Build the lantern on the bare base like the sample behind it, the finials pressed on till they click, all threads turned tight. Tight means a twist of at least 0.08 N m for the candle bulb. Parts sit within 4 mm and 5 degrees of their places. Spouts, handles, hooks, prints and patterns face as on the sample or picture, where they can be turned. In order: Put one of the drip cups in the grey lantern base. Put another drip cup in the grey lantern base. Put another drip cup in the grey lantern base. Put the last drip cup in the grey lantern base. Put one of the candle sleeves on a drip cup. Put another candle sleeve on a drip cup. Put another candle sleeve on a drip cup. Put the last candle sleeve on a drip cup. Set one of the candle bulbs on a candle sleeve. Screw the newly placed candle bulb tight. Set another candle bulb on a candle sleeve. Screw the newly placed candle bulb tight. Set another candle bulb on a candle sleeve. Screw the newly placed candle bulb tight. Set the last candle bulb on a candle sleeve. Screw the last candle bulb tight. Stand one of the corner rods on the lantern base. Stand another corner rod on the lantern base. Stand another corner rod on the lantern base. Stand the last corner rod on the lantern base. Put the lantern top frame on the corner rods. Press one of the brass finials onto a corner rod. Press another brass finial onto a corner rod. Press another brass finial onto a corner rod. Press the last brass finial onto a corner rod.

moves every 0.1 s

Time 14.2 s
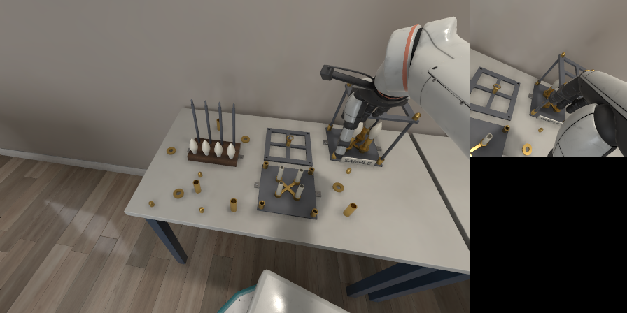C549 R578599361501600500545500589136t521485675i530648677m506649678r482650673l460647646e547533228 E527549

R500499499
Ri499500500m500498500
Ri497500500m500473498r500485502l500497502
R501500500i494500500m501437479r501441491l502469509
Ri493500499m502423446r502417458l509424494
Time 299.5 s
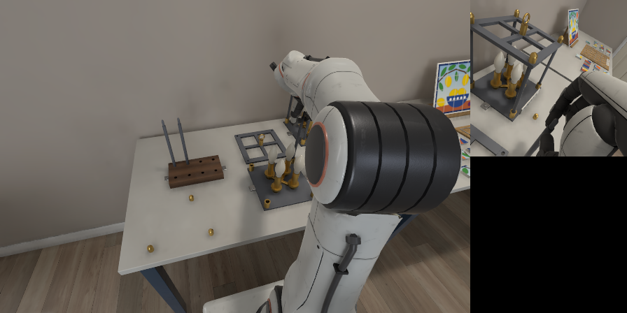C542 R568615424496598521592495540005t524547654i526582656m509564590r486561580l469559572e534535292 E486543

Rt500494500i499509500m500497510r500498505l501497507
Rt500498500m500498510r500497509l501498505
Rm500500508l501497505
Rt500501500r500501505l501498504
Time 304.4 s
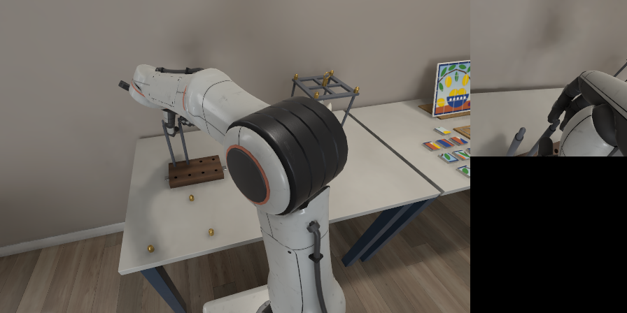C542 R453616418484598514544494589014t524542654i525592656m509562606r486557594l470555584e515538296 E486543

hold
Rt500505500i500495500
R502500499
Ri500495500
Rt500502500i500495500
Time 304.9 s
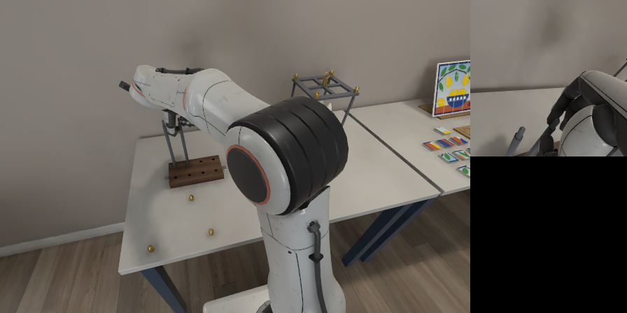C542 R453617418484598514544494589007t524546654i525587657m509562605r486557594l470555584e516538296 E486543

Rt500502500i501495500
Rt500502500i501495500
Rt500503500i501495500
Rt500504500i500495500
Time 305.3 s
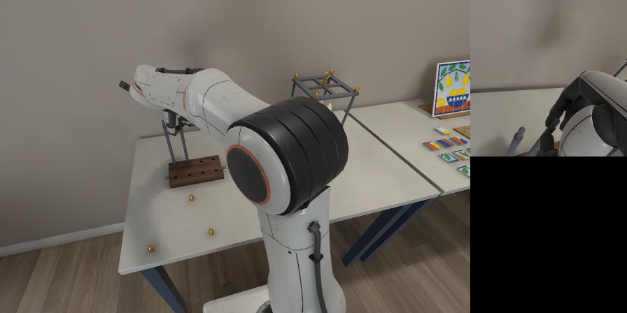C542 R453617418484598514544494589001t524549655i526581657m509562605r486557594l470555584e516538296 E486543

Rt500504500i500495500
Rt500501499i500498499r500500499
Rt501504497i501495496m500500497r500501497l500500497
Rt501508495i502491494m500499495r500500496l501501496
R501498499t501509496i502491495r500500496
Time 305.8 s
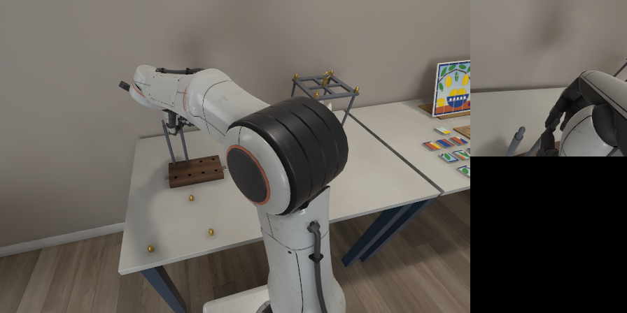C542 R453617418484598514544494589000t524551654i526578656m509561602r486557591l470556581e516538296 E486543

R501492499t501510496i502491495m500500495r500500496l501501496
R501484499i501491496m500500495r500500496
R501476499r500500496l501501497
R503471498m500500496r500501496l500501497
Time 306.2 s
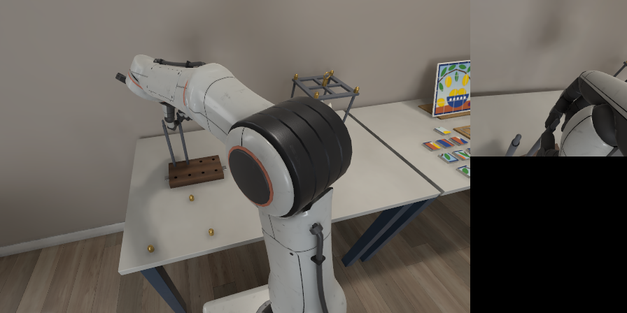C542 R453609417484598514544494589000t524551654i526578656m509561596r486557586l470557577e516538295 E486543

R510474493500502500500m500500496r499501496l500501497
R520481486500505500500
R531486478500509500500m500501496r499501496l500501497
R540486471500513500500
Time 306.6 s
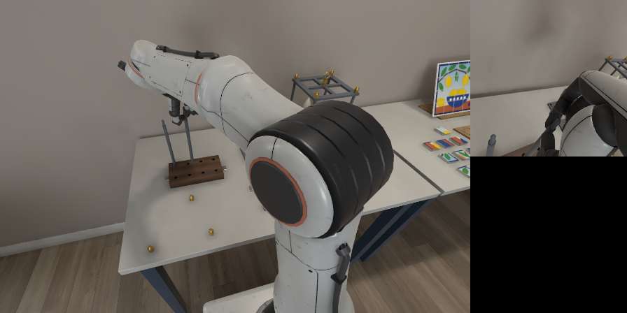C542 R463602411485597516553494585000t524551654i526578656m509562591r486558581l469559574e521535289 E486543

R546487467499516500500
R548488465499519499500m500502498r500502499l500501499
R549489465499521499500
R548490464499523499500
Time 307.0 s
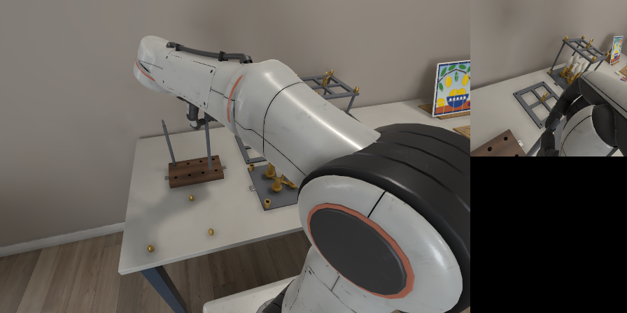C542 R484597396489597521575495566000t524551654i526578656m509564589r486560580l469560572e531533276 E486543

R548496465498523499500r500502499
R547502465498523499500
R548505466498523498500
R549507466498523498500
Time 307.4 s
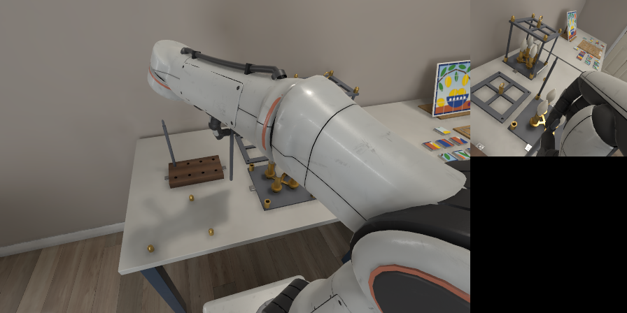C542 R501597383495597522591496541000t524551654i526578656m509564589r486561579l469560572e537533267 E486543

R549508467498521498500
R549508467499519499500
R547509469499516499500
R544510471498513498500
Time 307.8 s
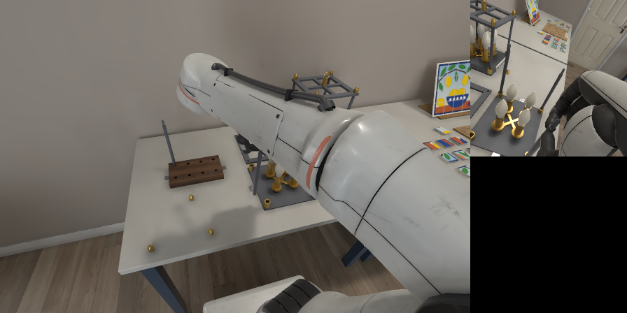C542 R525601367501597523599496512000t524551654i526578656m509564589r486561579l469560572e543535256 E486543

R534510477498509498500
R523509485
R512506493
hold
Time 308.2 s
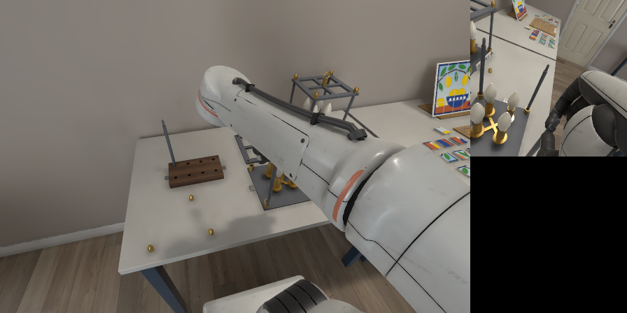C542 R533605361503598522600495507000t524551654i526578656m509564589r486561579l469560572e545537249 E486543

R501500500
hold
hold
hold
R500500501
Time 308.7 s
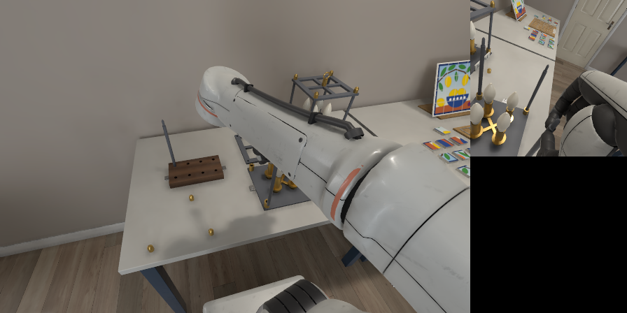C542 R533605361504598521600495507000t524551654i526578656m509564589r486561579l469560572e545537249 E486543

hold
R500500500
R500500500
hold
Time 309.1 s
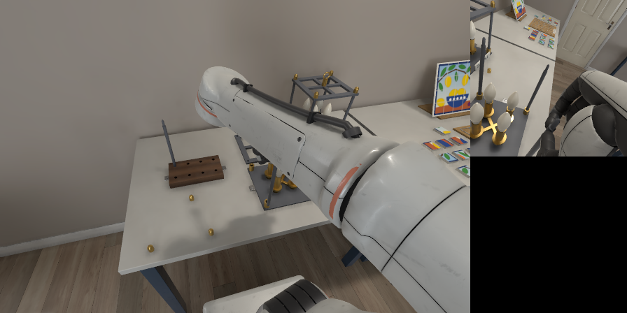C542 R533605362504598521600495507000t524551654i526578656m509564589r486561579l469560572e545537250 E486543

hold
R501500501
R501501503
R501502506
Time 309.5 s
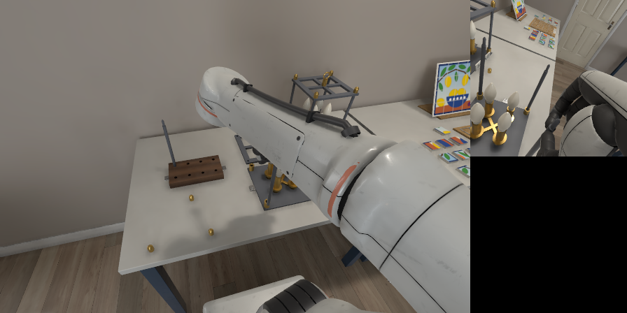C542 R533605362504598521600495507000t524551654i526578656m509564589r486561579l469560572e545537250 E486543

R501502509
R501502511
R501502511
R501502508
